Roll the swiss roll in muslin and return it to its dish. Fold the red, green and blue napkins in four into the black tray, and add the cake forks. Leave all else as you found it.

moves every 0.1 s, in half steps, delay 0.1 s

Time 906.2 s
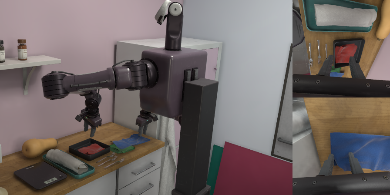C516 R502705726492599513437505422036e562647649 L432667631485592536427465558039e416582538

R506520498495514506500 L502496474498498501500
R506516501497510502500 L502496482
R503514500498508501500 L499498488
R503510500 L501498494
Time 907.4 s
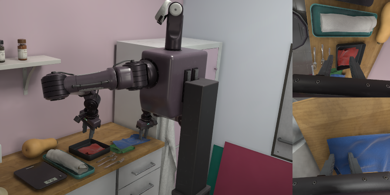C516 R503711726490599510428499431033e561647650 L432666624485592535426465558039e418581532

hold
R500504497500498503497
hold
R500504497500500500500
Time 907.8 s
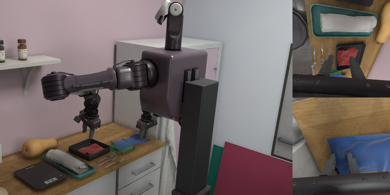C516 R503711726490599510428499431027e562647650 L432666624485592535426465558039e418581532

hold
R500504497498500501497
R499504496498500501496
R498504494
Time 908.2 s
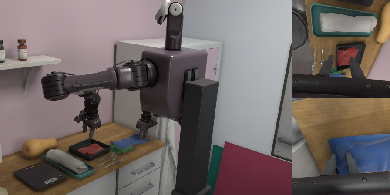C516 R503711726490599510428499431023e562647650 L432666624485592535426465558039e418581532

hold
R499504496500498500496
R498504494
R498504494498500501497
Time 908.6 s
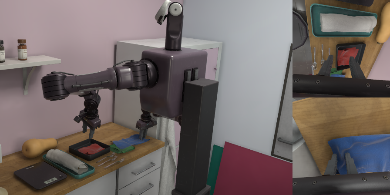C516 R502711726490599510428500431020e562647650 L432666624485592535426465558039e418581532

R498504494
R498504494498500501497
R498504494
R498504494500500500495
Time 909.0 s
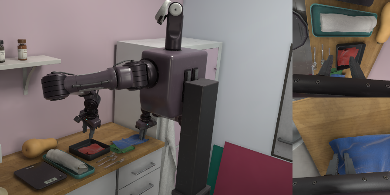C516 R502711725490599510428499431014e562647650 L432666624485592535426465558039e418581532

R498504494
R498504494500498500497
hold
R499506496498500501497
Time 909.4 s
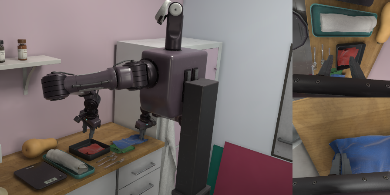C516 R501711725490599510428500431003e562647650 L432666624485592535426465558039e418581532

hold
R501504494
R499504496500500500504
hold
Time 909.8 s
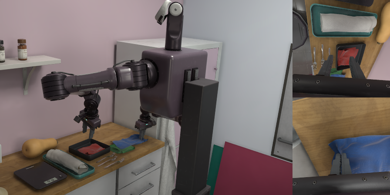C516 R501711724490599510428499431002e562647649 L432666624485592535426465558039e418581532

hold
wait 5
R502500496
R502498496
hold
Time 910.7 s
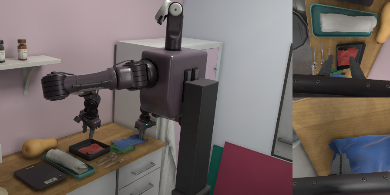C516 R501711724490599510428500431002e562647649 L431666624485592535426465558039e418581532

R502498499
R502496499
hold
L502500499
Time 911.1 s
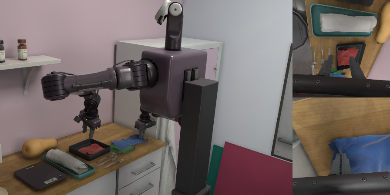C516 R501711724490599510428499431002e562647649 L432666624485592535426465558039e418581532

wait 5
R503500500 L504500502
R504500502
hold
hold
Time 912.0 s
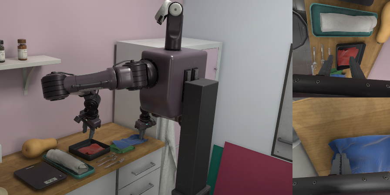C516 R501711724490599510428500431002e562647649 L432667625485592535426465558039e418581532

L503498498
hold
R500496497
R500492497
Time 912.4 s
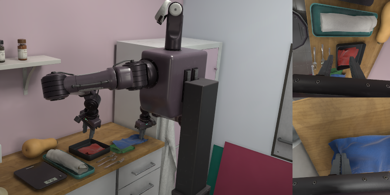C516 R501711724490599510428500431002e562647649 L432667625485592535426465558039e418581532

R500488497
R500484497
R500480497
R498480497
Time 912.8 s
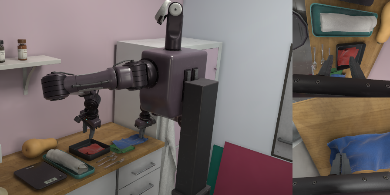C516 R501708724490599510428500431002e561647648 L432667625485592535426465558039e418581532

R498480497
R498482497
R500486497
R502490499
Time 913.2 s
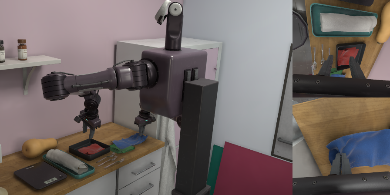C516 R500704723490599510428499431002e560647647 L432667625485592535426465558039e418581532

hold
R502498499
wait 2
R503502500501500502500
R503504500
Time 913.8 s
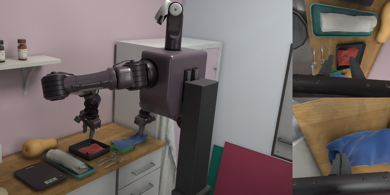C516 R500703723490599510428500431002e560647647 L432667625485592535426465558039e418581532

R504508499502500503500
R506510501503500505500
R506512501503502505500
R506514501503502505500
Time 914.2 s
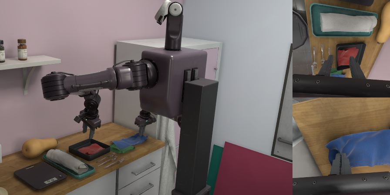C516 R500706723487598512428499431002e562647646 L432667625485592535426465558039e418581532

R504514502505500507500
R504512502505500507500
R506508501503502505500
R506504501503502505510
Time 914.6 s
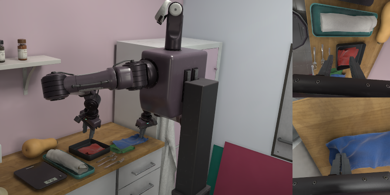C516 R501709724483597515427498432002e564647645 L432667625485592535426465558039e418581532

R504502502505500504507
R504500502505500504514
R504498502503502505500
R504498502502502503512
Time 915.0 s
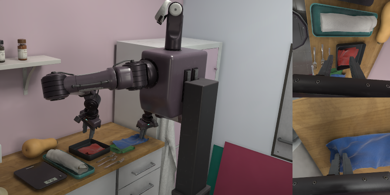C516 R501709725480596518427498432008e566647644 L432667625485592535426465558039e418581532

R504498502502500503500
R504498502502500503511
R504498502502502503500
R504498502503502505503
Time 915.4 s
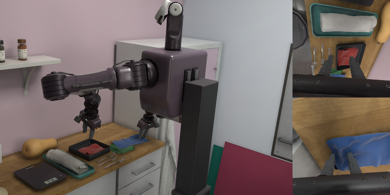C516 R502709725478596519426497432032e567647643 L432667625485592535426465558039e418581532

R504496502503502505500
R502492503503502505504
R502488503503500505500
R504486502503500505503
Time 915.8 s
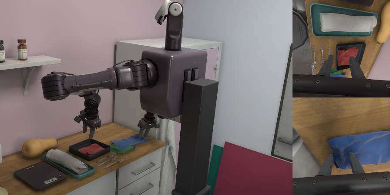C516 R502708726475594522425496434039e568647641 L432667625485592535426465558039e418581532

R504486502502502503500
R502486503502502503503
R502488503502500503500
R503492500
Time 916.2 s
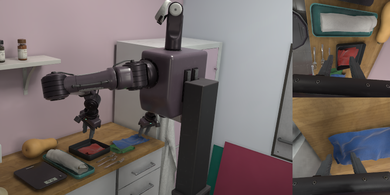C516 R502705727473593524425495434045e568647640 L432667625485592535426465558039e418581532

R503494500
hold
R502498499
hold
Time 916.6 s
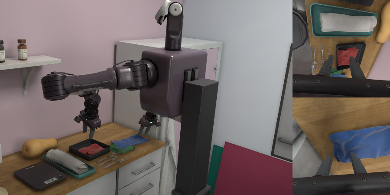C516 R502704727472593525425495434045e568647640 L432667625485592535426465558039e418581532

R502500499
R502502499
R503506500
R501510502
R501512502
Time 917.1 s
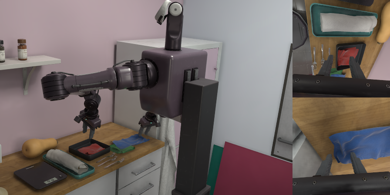C516 R503705727472593525425495434045e568647640 L432667625485592535426465558039e418581532

R501514502
R501516502
R501514502
R503512500
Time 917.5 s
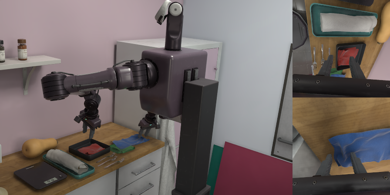C516 R502709728472593525425495434045e568647641 L432667625485592535426465558039e418581532

R502508499
R502508499
R502506499
R502504499
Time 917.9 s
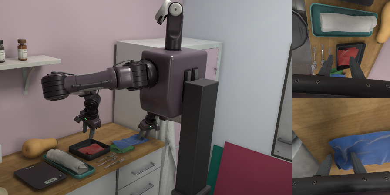C516 R502711728472593525425495434045e569647642 L432667625485592535426465558039e418581532

R502504499
R502506499
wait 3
R502506499498500501496
hold
